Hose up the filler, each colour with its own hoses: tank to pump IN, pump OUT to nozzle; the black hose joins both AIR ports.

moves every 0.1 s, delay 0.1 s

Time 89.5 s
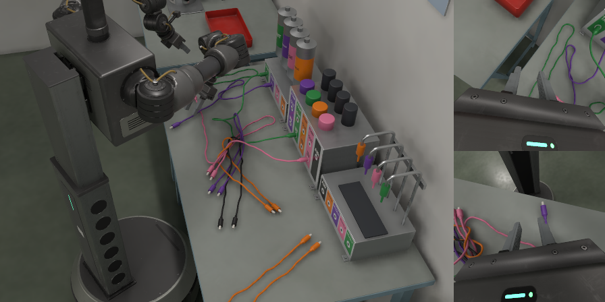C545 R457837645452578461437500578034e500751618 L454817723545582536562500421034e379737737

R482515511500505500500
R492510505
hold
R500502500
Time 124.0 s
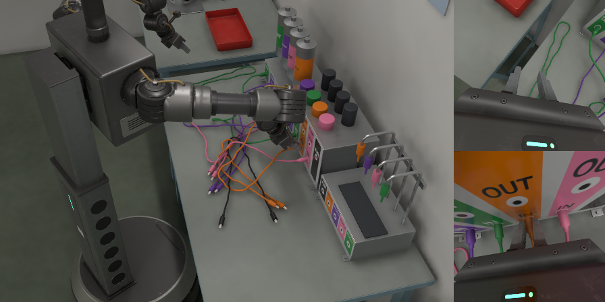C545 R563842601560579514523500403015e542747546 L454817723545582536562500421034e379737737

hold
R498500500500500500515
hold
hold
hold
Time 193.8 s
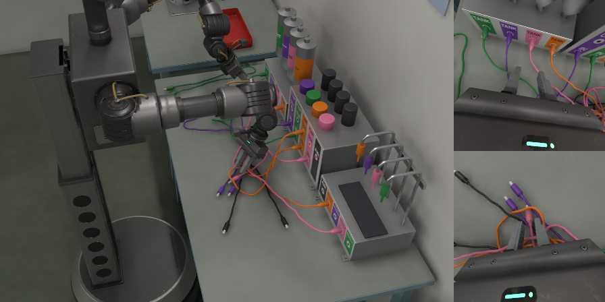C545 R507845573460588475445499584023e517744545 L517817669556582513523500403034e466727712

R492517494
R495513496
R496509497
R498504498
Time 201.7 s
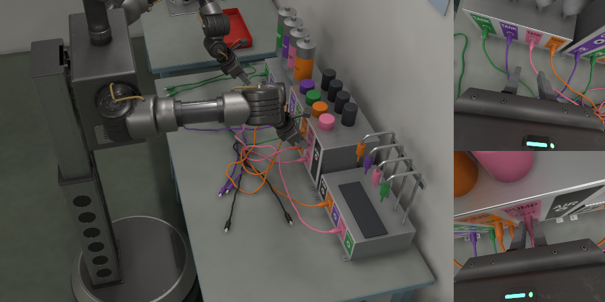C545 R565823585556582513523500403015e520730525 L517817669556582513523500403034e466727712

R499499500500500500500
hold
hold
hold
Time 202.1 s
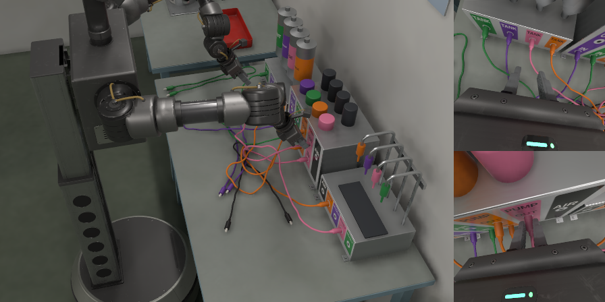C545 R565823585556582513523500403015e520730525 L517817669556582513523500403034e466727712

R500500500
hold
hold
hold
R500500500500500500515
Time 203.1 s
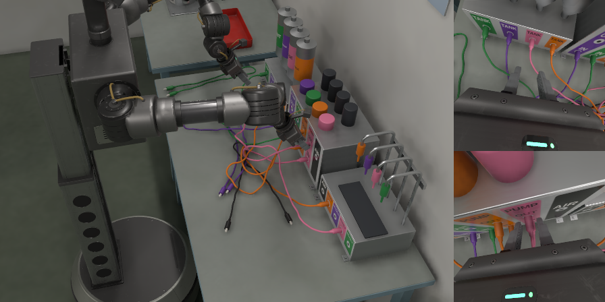C545 R566823585556582513523500403030e520730525 L517817669556582513523500403034e466727712

R491488495500500501500 L497501485500508500500
R484480486 L494502473500516500500
R479475475500500500504 L492503462501523500500
R478476462500500500500 L491502454500527500500
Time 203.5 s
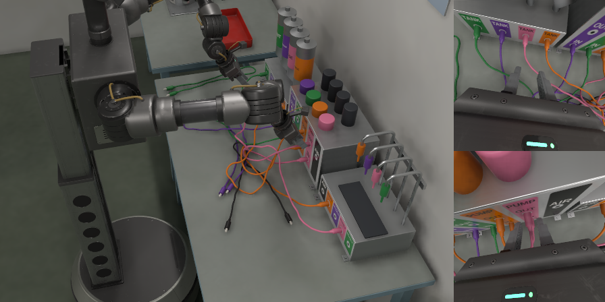C545 R562819583556582513523500403030e520726522 L516818663556582506511500401034e466728712

R479481453 L490503450500529500500
R480484448e490482449 L491502449500530500500e502512498
R480485447e487484448 L490503449500531500500e504511495
R480485447e483486447 L490501449499531500500e505509494
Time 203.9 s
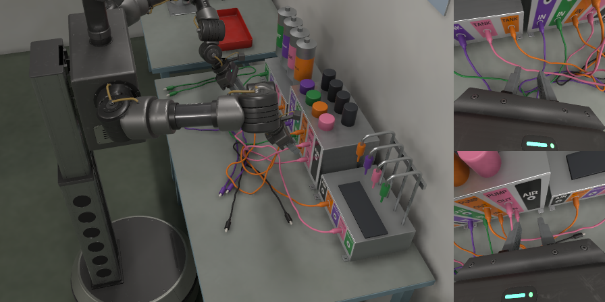C545 R553811566556582513523500403034e517718505 L513819644555582485473501404034e467733711

R480485449e480491446 L489502449499531500500e507510491
R483487455e480501448 L490501449499531500500e512508486
R487489464e482506456 L490500449500530500500
R491493474 L490501449500530500500
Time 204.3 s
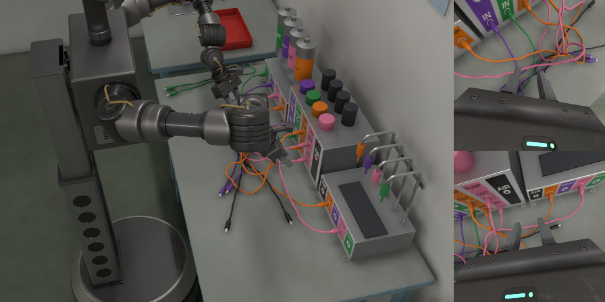C545 R546804546556582513523500403034e510715484 L508820624544582463435500424034e471737707

R495496484 L490501449499531500500
R497498493 L489503451499531500500
L490504451499530500500
L490507451500530500500
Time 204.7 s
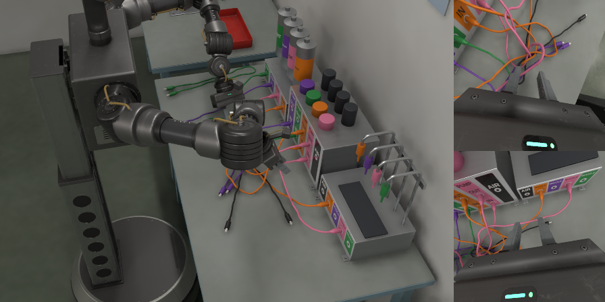C545 R543802538556582513523500403034e506716474 L504820603524582448410500457034e478739696

L490509450500530500500e521502454
L489512449500530500500
L490515450500530500500
L490518450500530500500
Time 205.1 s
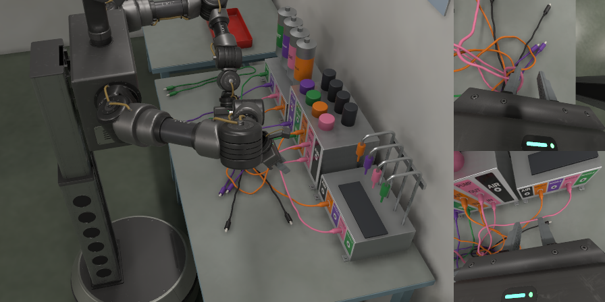C545 R543803538556582513523500403034e506716474 L500824584501582443400500498034e486741678

R500500500 L490522455500528500500
L492529466500521500500
L496533479499512500500
L498528491499505500500
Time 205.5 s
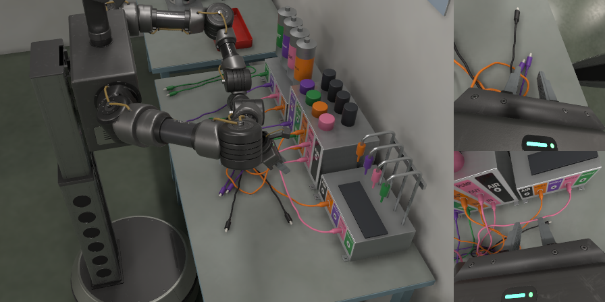C545 R543802538556582513523500403034e505716474 L496835565479582447407500537034e490748652

L499519499
L500508501500500499500
hold
hold
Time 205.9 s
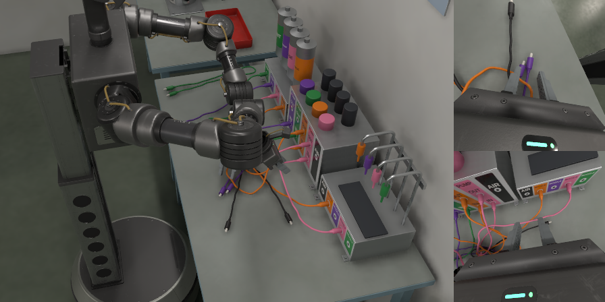C545 R543802538556582513523500403034e505716474 L496842563477582447408500540034e490752650

hold
L500500500500500500491
L498501497
L496502493
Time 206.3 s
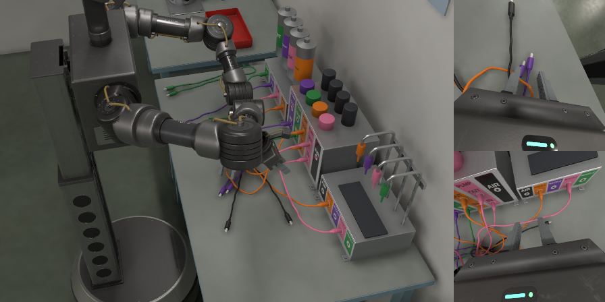C545 R543802538556582513523500403034e505716474 L496842563477582447408500540034e490752650

L493504487500499500500
L492505482
L490507480
L491508481500499500500
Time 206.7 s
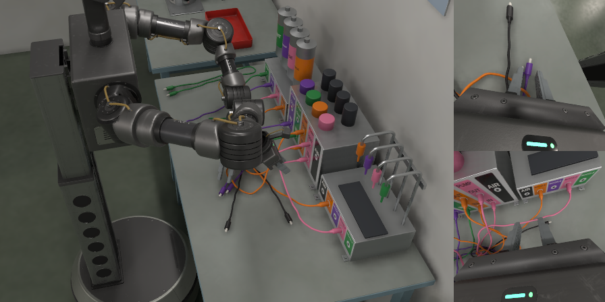C545 R543802538556582513523500403034e505716474 L493843557478582447408500539025e490754645

L492513484
L494516488
L496517492
L498515496
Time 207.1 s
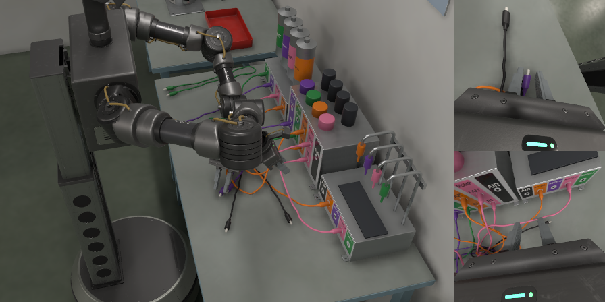C545 R543802538556582513523500403034e505716474 L491848552478582447408500538025e488758640

L499510499
L498506500
L495503502500503500500
L492501503500506500500
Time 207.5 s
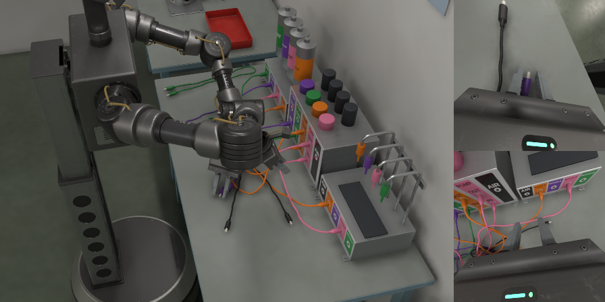C545 R543802538556582513523500403034e505716474 L490853551478582447408500538025e487762638

L490500504500508500500e499501499
L491499505500507500500e499503501
L496500509e500502506
L502501512500502500500e501500508
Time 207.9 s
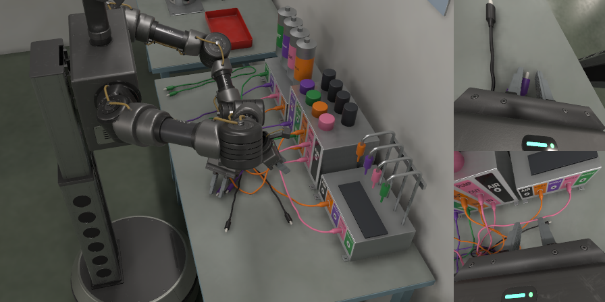C545 R543802538556582513523500403034e506716474 L487853552473582449411500546025e487762638

L505500513
L505500512
L502500508
hold
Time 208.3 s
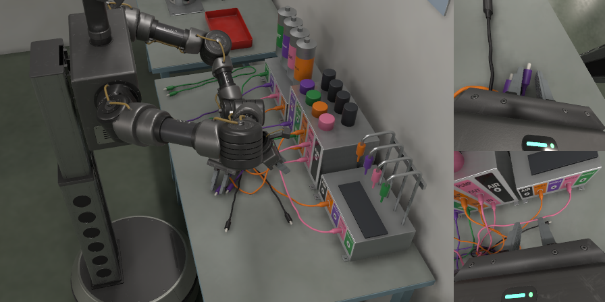C545 R543802538556582513523500403034e506716474 L488853557473582449412500548025e488762642

hold
L500500500500500500475
hold
hold
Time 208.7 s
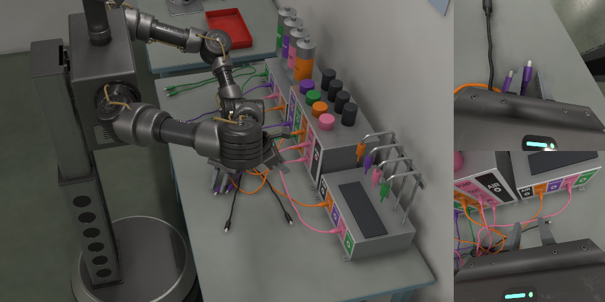C545 R543802538556582513523500403034e506716474 L488853558472582449412500548025e488761643

L500499500
hold
hold
L500500500
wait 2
L493496502
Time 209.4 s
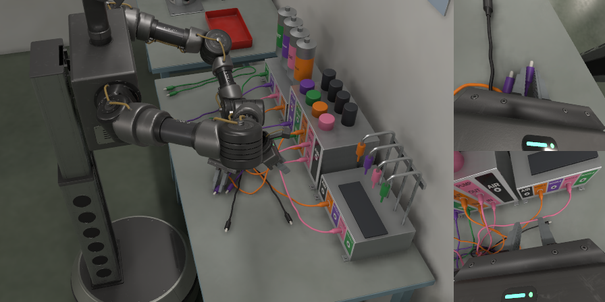C545 R543802538556582513523500403034e506716474 L488853558472582449412500548015e488761643

L485490505
L472484513501499500500
L462480522502498500500
L459480536502495499500
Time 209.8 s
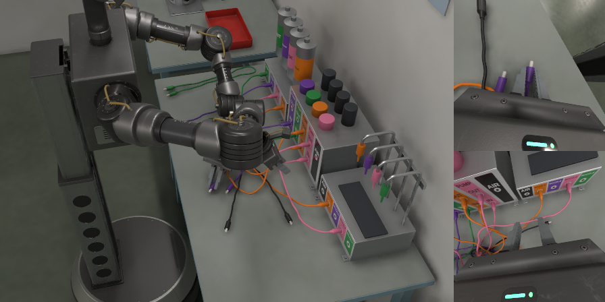C545 R543803538556582513523500403034e506716474 L483850560473582450412500548015e488759647

L462480548503491499500
L472477555503483499500
L481474558503476500500
L491472557502472500500e484480561
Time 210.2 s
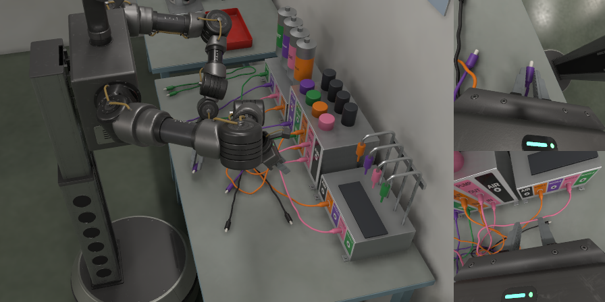C545 R543802538556582513523500403034e506716474 L468841577482584450406500535015e487755668

L497473554502470500500
L505473548502469500500
L512474542501469500500
L520476537501469500500
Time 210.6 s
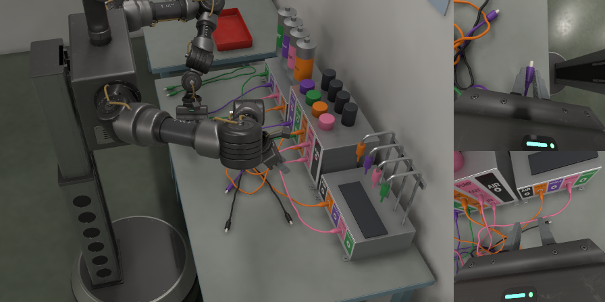C545 R543802538556582513523500403034e506716474 L467829601506586449401500489015e479744695

L524478532500469500500
L529478528499468500500e494466510
L532479525499468500500e499464501
L535479523499468499500e502462493
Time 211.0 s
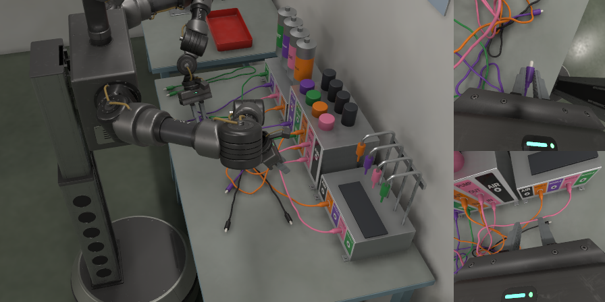C545 R543803538556582513523500403034e506716474 L478820614527585455414500448015e475732700

L536480521500469499500
L539482520500469499500
L542484518500469499500
L546487516499468498500
